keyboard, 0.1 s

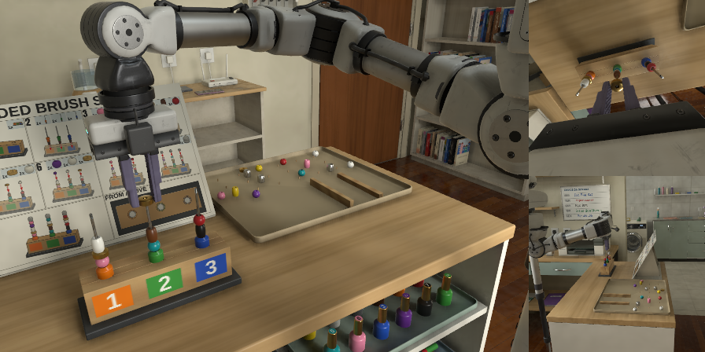R -180 251 536, 0 100 2, 87 -1 49, 21. Base. Camera 426, -1 39 92, 100 3 0

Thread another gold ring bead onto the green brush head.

> f10 x5
